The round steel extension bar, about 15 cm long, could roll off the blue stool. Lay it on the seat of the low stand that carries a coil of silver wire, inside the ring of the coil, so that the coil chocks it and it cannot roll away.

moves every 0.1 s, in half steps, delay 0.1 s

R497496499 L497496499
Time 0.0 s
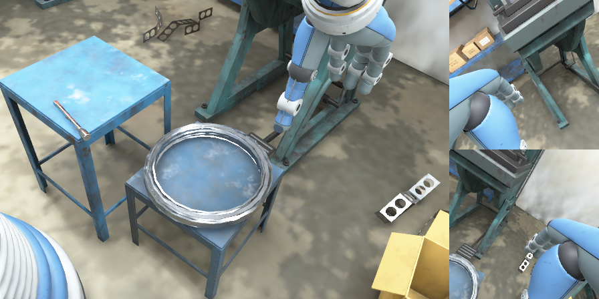C547 R549604379500600500567500575154t526483696i537667699m507668700r478668694e514433323 L453620507500600500433500425153t526517696i537333699m507332700r478331694e394456449

Ri499500500m500497500
Ri496500500m500469498r500484502
Ri493500499m501431477r500434490
Ri492500499m503416440r502408454
Ri494501499m503442434r504425417
Rm502477456r504468430
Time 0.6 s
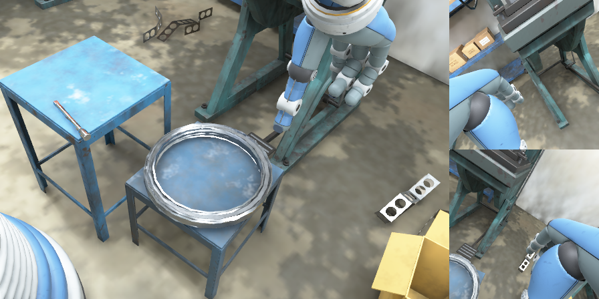C547 R549604378500600500567500574115t526483696i529667698m509581654r479580661e514433323 L453620507500600500433500425153t526517696i537333699m507332700r478331694e394456449

Ri499500500
Rm501499491r500500491
Rt500501500i500499500m501500493r500500497
R492498502t500505502i500495502
R482500504t500507502i500494502m500500498
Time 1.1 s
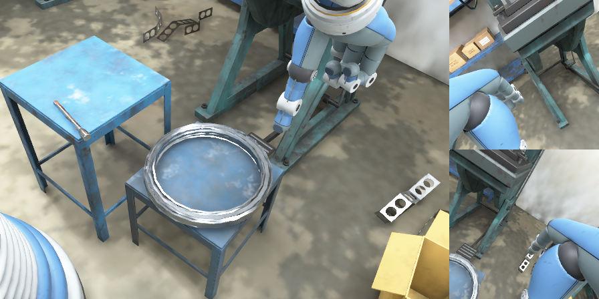C547 R549604378500600500567500575109t527483696i527666698m511570621r482565607e514433323 L453620507500600500433500425153t526517696i537333699m507332700r478331694e394456449

R462506509500502500500t500507501i500489502
R446510512t500506500
R425516518499504498500t500511500i500489500
R407522522499506498500t500503500i500498500
R389526527500506500500t500510501i500490501m500500496r500500497
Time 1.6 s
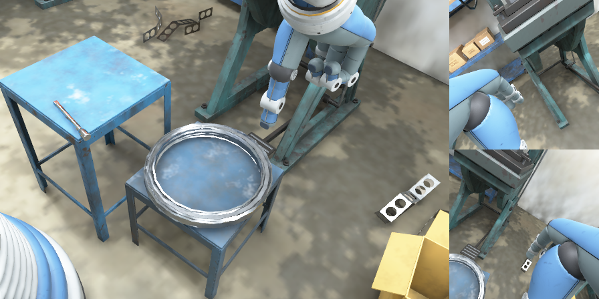C547 R539606381500600500568500573087t526498698i527650700m511570620r482565606e509434333 L453620507500600500433500425153t526517696i537333699m507332700r478331694e394456449

R379530529500506500500t500506500i500494500m499500500r500500501
R377530530498506501500t500510499i500491499m500500501r500500501
R373534532498506501500t500508499i499492499
R373532532498506501500t500510500i500489500
R371532531498504501500t500512500i500488500
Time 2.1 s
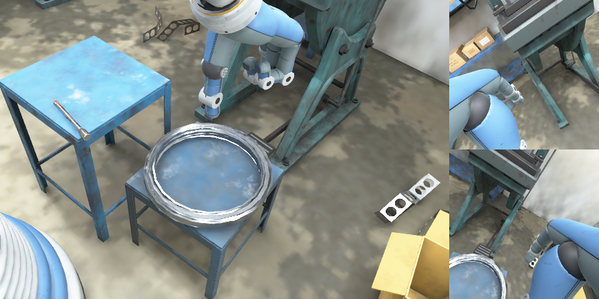C547 R513613388500600500572499569068t527510698i526638700m511570619r482565607e494441354 L453620508500600500433500425153t526517696i537333699m507332700r478331694e394456449

R373530532500504500500t500511500i500488500
R374532529498506501500t500510500i500489494
R374534529500506500500t500509496i502488485e430548562
R375536531501506502500t501509491i501494490e465558539
R377538530501506502500t502509485i503491486e491570524
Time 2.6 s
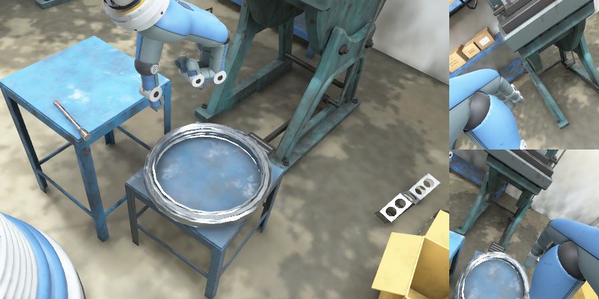C547 R482622397501600500576499565038t527529694i528616687m511570619r482565607e477450370 L453620508500600500433500425153t526517696i537333699m507332700r478331694e394456449

R380542528501508502500t501505490i502496491e508582516
R380546528501506502500t500501497i502491494e515592513
R381550530501504502500t501508493i501497499e510608511
R383556529501502502500t501512492i501494500e512616507
R385560528502502504500e510626502
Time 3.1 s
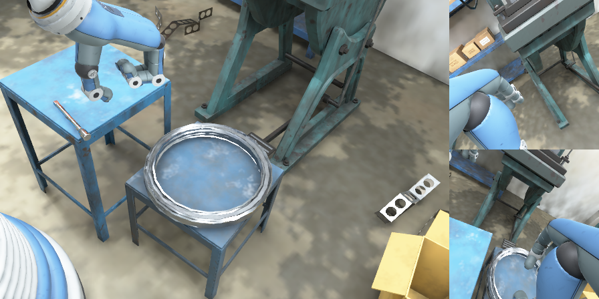C547 R458631403502600499579499561024t529539680i531607679m511570619r482565607e476471374 L453620508500600500433500425153t526517696i537333699m507332700r478331694e394456449

R392560525t500499501i500497499e502626499
R399562521504502503500t501500499i501493497m500500496r500501496e496628495
R412554520t500503499i500499500m500500501r499500500e488612494
R426548517504502503500r500500501e488594493
R446540512i499503501m500500502e494582487
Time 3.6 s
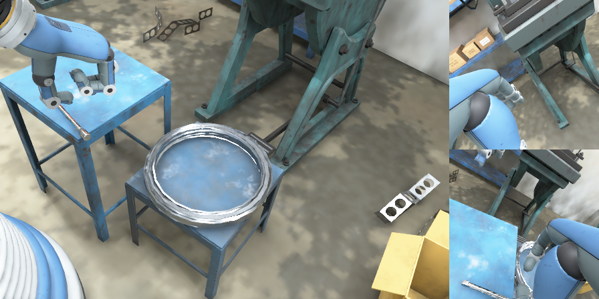C547 R435645409502600499581499559014t529545676i532601678m511570619r481565605e473496375 L453620508500600500433500425153t526517696i537333698m507332700r478331694e394456449

R462528509e504562485
R478516506e508544485
hold
hold
hold
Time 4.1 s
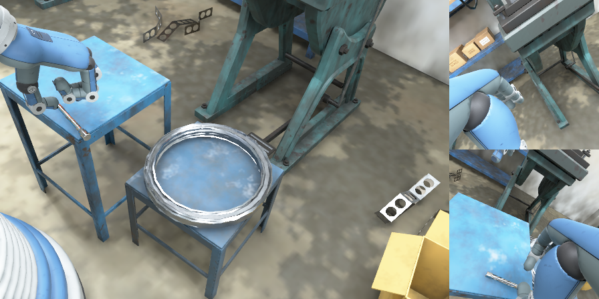C547 R429650411501600499581500559014t529547676i531603678m511570620r482565606e473505373 L453620508500600500433500425153t526517696i537333698m507332700r478331694e394456449

hold
hold
R499496498
R501494497
hold
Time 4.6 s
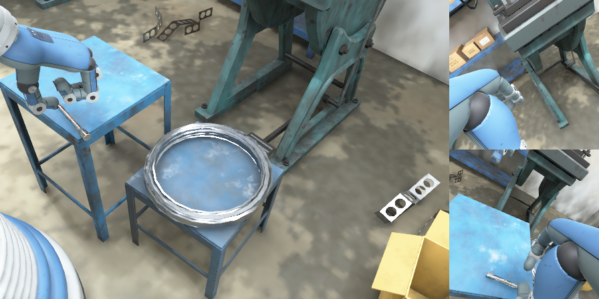C547 R428650411500600500581500559014t529547676i531603678m511570620r482565606e473505373 L453620508500600500433500425153t526517696i537333698m507332700r478331694e394456449

R501496497
hold
hold
R501510497
R502524495
R502542495500498500500
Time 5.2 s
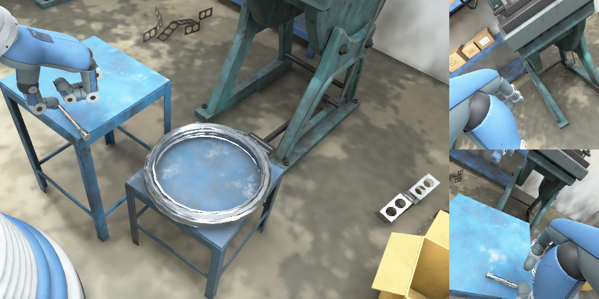C547 R429652411500600500581500559014t529547676i531603678m511570620r482565606e473506373 L453620508500600500433500425153t526517696i537333698m507332700r478331694e394456449

R502550495
R503546496t500503499i500498499m500500499r500500499
R500536496t500502500i500498501m499500500r500499500
R501526497t500503499i500498499m500500499r500500499
R499522498t501505498i501495498m500500495r500500495
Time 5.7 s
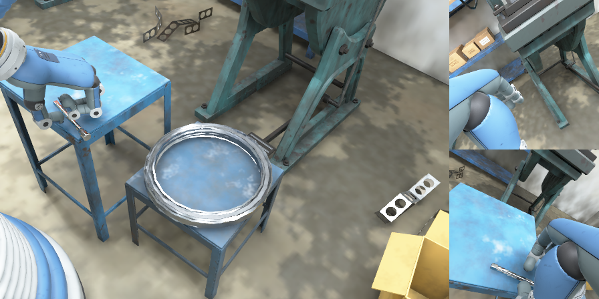C547 R429661410500600500580500559011t529549676i531602678m510570619r482564606e470513372 L453620508500600500433500425153t526517696i537333698m507332700r478331694e394456449

Rt500499500i500500501m500500501r500500501
R500504500t500498501i500501501
Ri499503502
Ri499503502
R499500498i499504502
Rt500505500i500499502
Rt500506500i500497502
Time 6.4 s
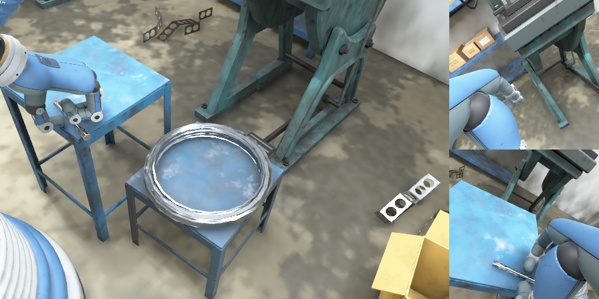C547 R429663410500600500580500559010t529549676i532599677m511570620r482564607e470514371 L453620508500600500433500425153t526517696i537333698m507332700r478331694e394456449

hold
Rt500503500i500496501
Rt500502500i500496501
Rt500502500i501496501
Rt500503500i500496501
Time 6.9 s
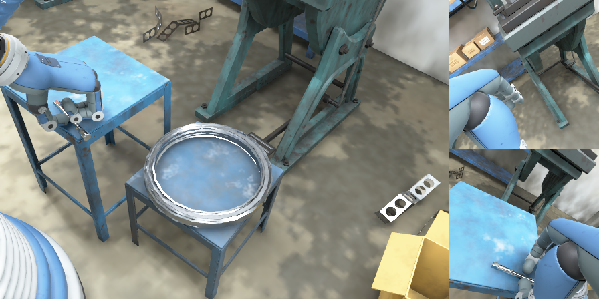C547 R429663411500600501581499559000t530556676i533594678m511570620r482564607e470514371 L453620508500600500433500425153t526517696i537333698m507332700r478331694e394456449

Rt500504500i500496501
Rt500499500i500496501
Rt500499500i500500501
Rt500502498i500499499m500500499r500500499
Rt501506498i501497498m500500495r500500495
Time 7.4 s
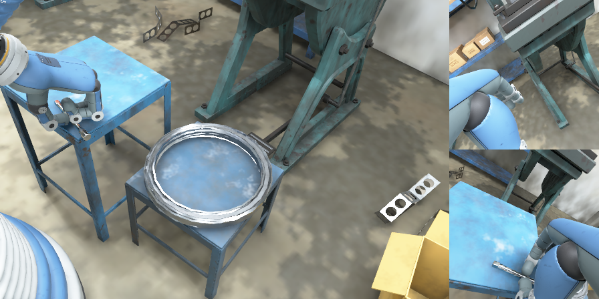C547 R429663411500600500581500559000t529557676i533590678m511570619r482564607e470514371 L453620508500600500433500425153t526517696i537333698m507332700r478331694e394456449

Rt501507498i501495498m500499495
R498492496t500503499i500498499m500499495r500500495
R498482496t500501500i500499500m500500495r500500495
R498472496r500501496
R499462498t500502500i500498500m500501497r500502497
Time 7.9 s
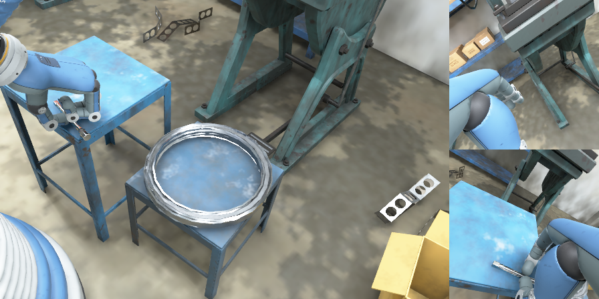C547 R429662410500600500580500559000t530559675i533589678m511569612r482565599e470513372 L453620508500600500433500425153t526517696i537333698m507332700r478331694e394456449

R500446500t500503499i500497499m500501497e519466502
R500434500t501504498i501496498m500501497r500501498
R502434499t501505498i501495498m500501497r500501498
R501446497t501505498m500501497r500501497
R501468497t500503499i500497499m500501497r500501497
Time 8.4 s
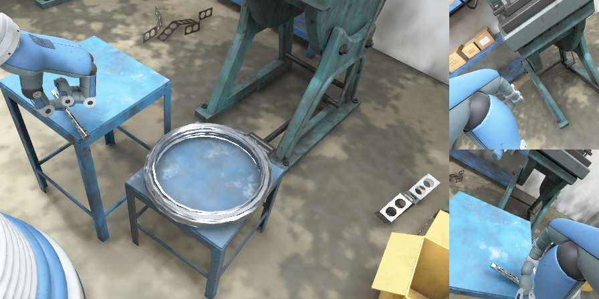C547 R429650410500600501580500559000t530563674i534586677m511571607r482567595e474504373 L453620508500600500433500425153t526517696i537333698m507332700r478331694e394456449

Rt499500502i499500502m500499514r500497512
Rt500502502i500499502
Rt500503501
Rt500502499i500497499m500500501r500500501
Rt501505497i501494497m500500495r500501496
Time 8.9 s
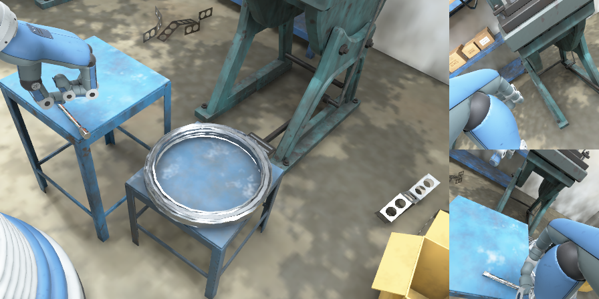C547 R429647410500600500580500559000t530564677i534586679m511570620r482564606e474502373 L453620508500600500433500425153t526517696i537333698m507332700r478331694e394456449

Rt500502499i500497499m500499495r500500495
Rt500502499m500499495r500500495
Rt500501499i500499499m500500496
Rt500496499i500504499m500500499r500501500
Rt500488500i499513500m500500504r500500504
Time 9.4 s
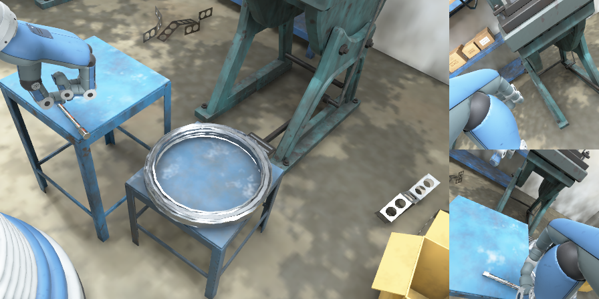C547 R429647410500600500580500559000t529562676i533586678m511569612r482565600e474502373 L453620508500600500433500425153t526517696i537333698m507332700r478331694e394456449

Rt500484503i498518500m499502505r500500506
Rt500488501m500500504
Rm500500504r500500503
hold
hold
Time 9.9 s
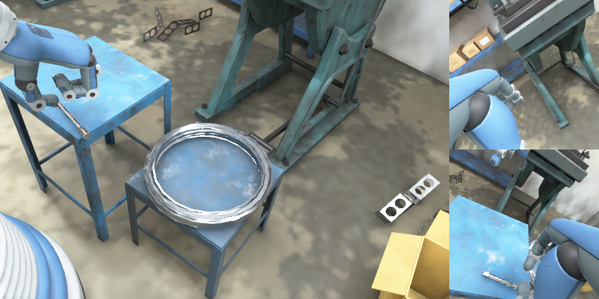C547 R429647410500600500580500559014t529547677i532604678m511570619r482565606e474502373 L453620508500600500433500425153t526517696i537333698m507332700r478331694e394456449

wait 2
R499500498
R500510500
R499522503
R500538504500502500500
R500548504t500502499i500498500
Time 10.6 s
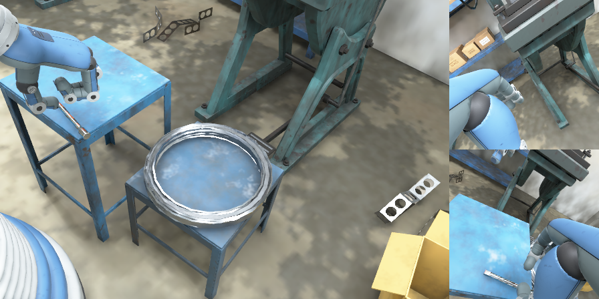C547 R429651411500600500581500559015t529546676i532604678m511570620r482565607e473505373 L453620508500600500433500425153t526517696i537333698m507332700r478331694e394456449

R501552502
R500544500t500502500
R499534498
R499526498
R499522498
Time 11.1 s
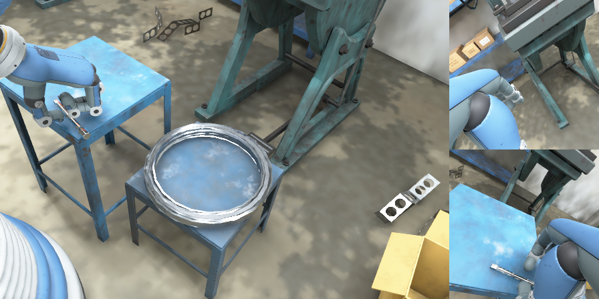C547 R429662411500600499581500559011t529549676i532602678m511570620r482565607e470513372 L453620508500600500433500425153t526517696i537333698m507332700r478331694e394456449

R499518498
R500510500
hold
Rt500499500
Rt501502499i500499500m500500497r500500498
Rt501505498i500496499m500499495r500500495
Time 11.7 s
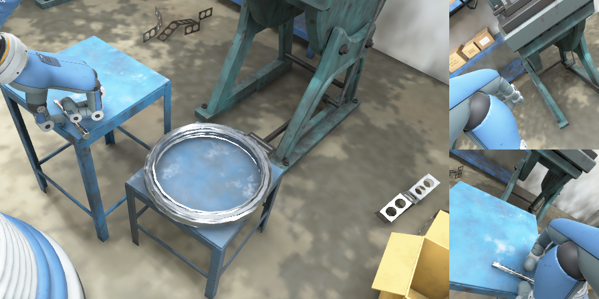C547 R429663412500600500581500559011t529549676i532600677m511570620r482565607e469515372 L453620508500600500433500425153t526517696i537333698m507332700r478331694e394456449

Rt501506498i501495499m500499495
Rm500500495r500500495
Rt500503500i500497501m500500495r500500495
R497500495t500502500i500498501m500500495r500501495
Rt500503500i500498501m500500495r500501496
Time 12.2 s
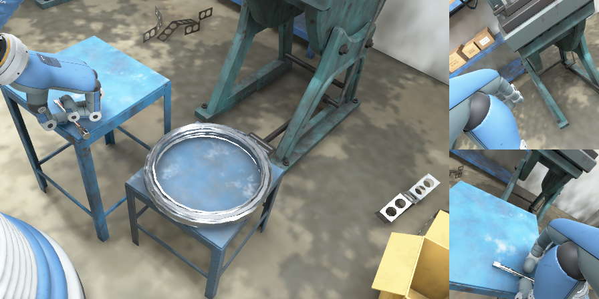C547 R429664412500600500581500559001t530555674i533594675m511569611r482565598e469515372 L453620508500600500433500425153t526517696i537333698m507332700r478331694e394456449

Rt500504500i500497501m500500495r500501496
Rm500500495r500501496
Rt500503499i500497500m500501496r500501496
R498500496t500504499i500497500m500501497r500502497
R498494496m500502498
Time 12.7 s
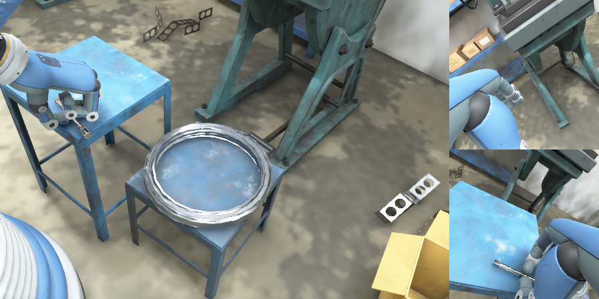C547 R429664412500600500581500559000t530559674i533591676m511570603r482567592e469515372 L453620508500600500433500425153t526517696i537333698m507332700r478331694e394456449

R498486496i500497500m500502498r499502499
R498478496t500504499
R499472498i500497499
R499468498t500503500i500496499m500500501
R499462498t501504499
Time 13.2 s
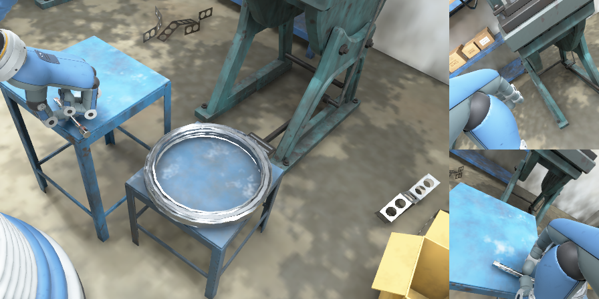C547 R429660411500600500581500559000t530560674i533590677m511572601r481569590e470512372 L453620508500600500433500425153t526517696i537333698m507332700r478331694e394456449

R501450497i501495498e518472500
R502440499t501505499i501494498e521462501
R502442499m500500499
R499456498
R501474497t500506497i501494497
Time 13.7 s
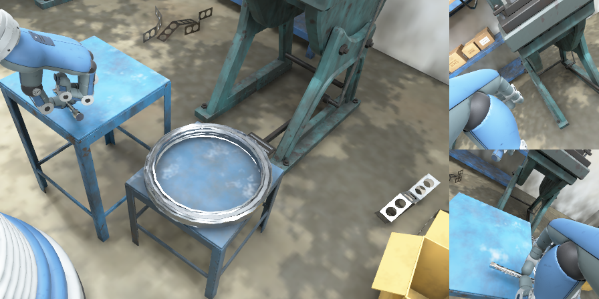C547 R429649412500600500581500559000t530561676i533589678m511572601r481569590e473504373 L453620508500600500433500425153t526517696i537333698m507332700r478331694e394456449

hold
hold
hold
R513496498
R526494499
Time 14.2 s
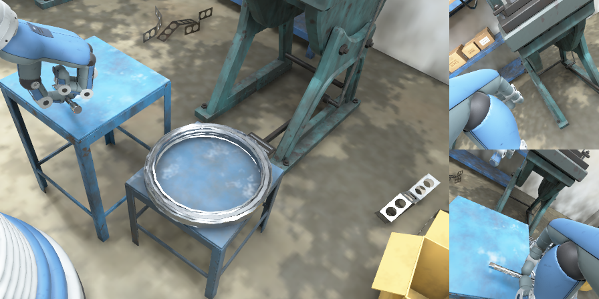C547 R429648411500600500581500559000t530561676i533589678m511572601r481569590e474503373 L453620508500600500433500425153t526517696i537333698m507332700r478331694e394456449

R552490497
R571486495
R597484494
R616482493
R629486492e583462451
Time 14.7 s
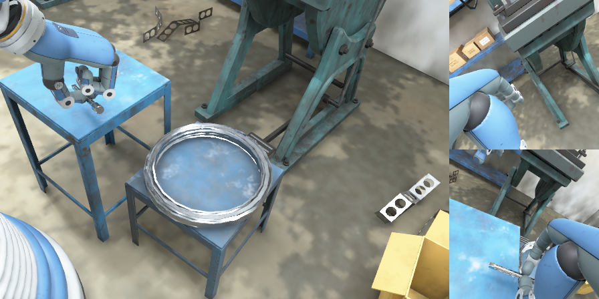C547 R446646411500600500581500559000t530561676i533589678m511572601r481569590e484496368 L453620508500600500433500425153t526517696i537333698m507332700r478331694e394456449

R633490492
R633502492500502500500
R632512493
R629528492
R625540493
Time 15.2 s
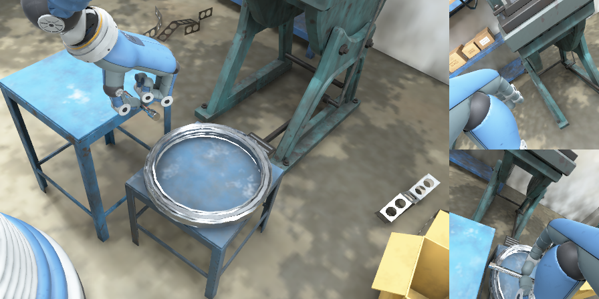C547 R475648409499600499581501559000t530561676i533589678m511572601r481569590e500490357 L453620508500600500433500425153t526517696i537333698m507332700r478331694e394456449

R621554493
R616564491
R609570492e524562462
R605578492
R590588495
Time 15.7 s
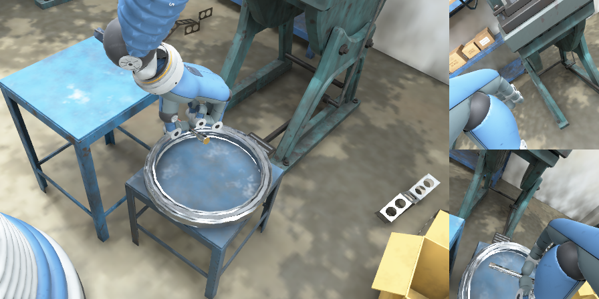C547 R503665407499600498581502559000t530561676i533589678m511572601r481569590e507498348 L453620508500600500433500425153t526517696i537333698m507332700r478331694e394456449

R573600494
R545608496
R523610498
R504596498
R497580499
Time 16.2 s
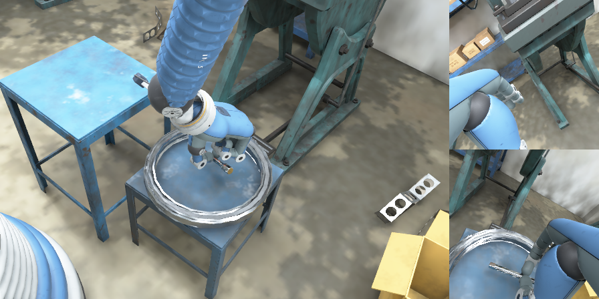C547 R511687406498600498581503559000t530561676i533589678m511572601r481569590e502519345 L453620508500600500433500425153t526517696i537333698m507332700r478331694e394456449

R496554500
R496540500
R494530501e477548489
R494526501
R497524499t501506498
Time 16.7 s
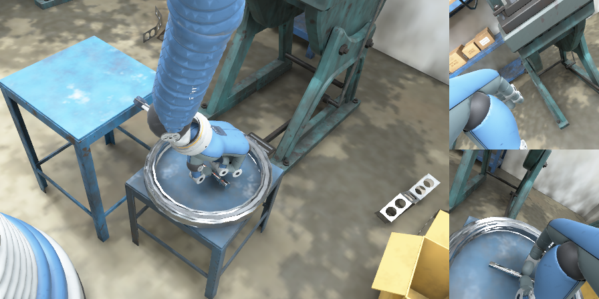C547 R511698406499600499581501558000t530561675i533589678m511572601r481569590e496530344 L453620508500600500433500425153t526517696i537333698m507332700r478331694e394456449

R497522499
R497514499
hold
hold
R496500497t501504499i501495498
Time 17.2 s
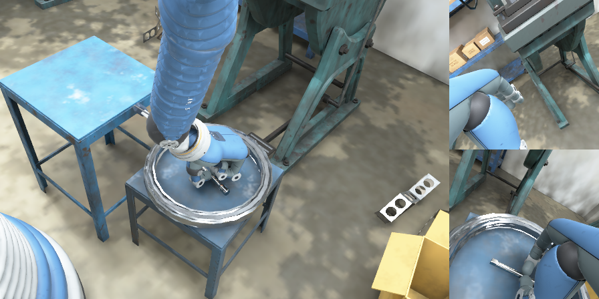C547 R511700407500600500581500558000t530561675i533589678m511572601r481569590e495533343 L453620508500600500433500425153t526517696i537333698m507332700r478331694e394456449

Rt500501499i500498499
R496498497t500499500i500501500
Rt500498500i500502500
Rt500497500i499504500
Rt500495500i499504500
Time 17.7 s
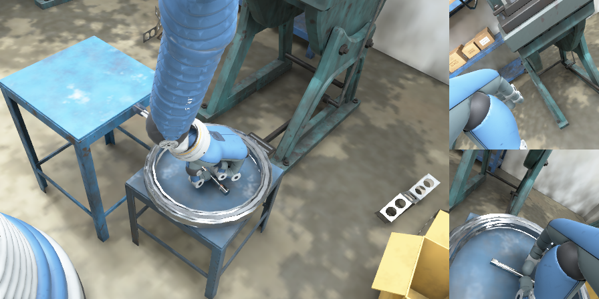C547 R511700407500600500581500558000t530559675i533591678m511572601r481569590e495533343 L453620508500600500433500425153t526517696i537333698m507332700r478331694e394456449

R499498498t500491500i499510500m500498508r501497507
R500494500t500493501i499508501m500499509r501496510
R499484498m500500510r501496511
R499468498m500500509r500499508
R501446497t500499500m500499508r500500505
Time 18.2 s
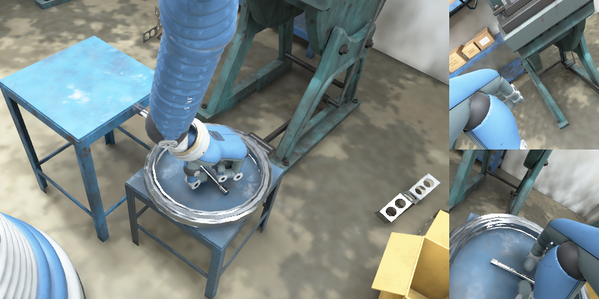C547 R511698406500600500581500558010t529550676i532601679m511571614r482564603e496531343 L453620508500600500433500425153t526517696i537333698m507332700r478331694e394456449

R500428500r500500503
R500404500m500500503r500500502
R500388500
R501382497e543398506
R499392498
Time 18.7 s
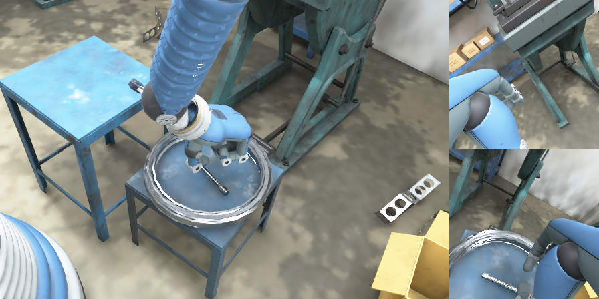C547 R511675407501600501581498558010t529549676i532601679m511570619r482565606e505512345 L453620508500600500433500425153t526517696i537333698m507332700r478331694e394456449

R499416498
R499440498
R499468498
hold
hold
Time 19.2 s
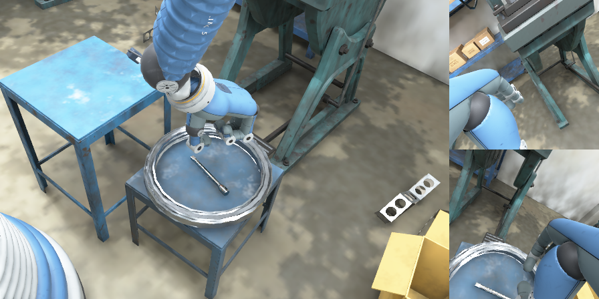C547 R511666406500600500581500558010t529549676i532601679m511570619r482565606e509501345 L453620508500600500433500425153t526517696i537333698m507332700r478331694e394456449

R500496500
hold
hold
hold
R497496499
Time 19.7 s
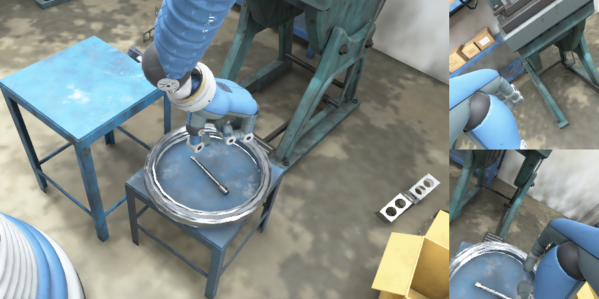C547 R511666406500600500581500558010t529549676i532601679m511570619r482565606e509500345 L453620508500600500433500425153t526517696i537333698m507332700r478331694e394456449

hold
R497496499
hold
hold
hold
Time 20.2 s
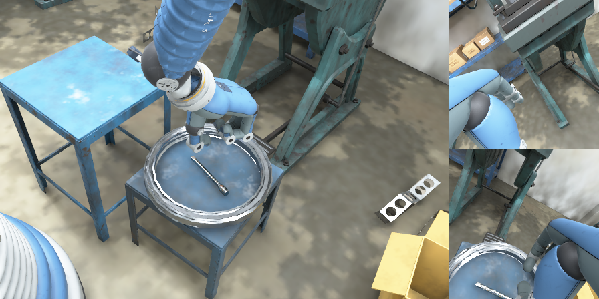C547 R511666407500600500581500558010t529549676i532601679m511570619r482565606e509500345 L453620508500600500433500425153t526517696i537333698m507332700r478331694e394456449

done
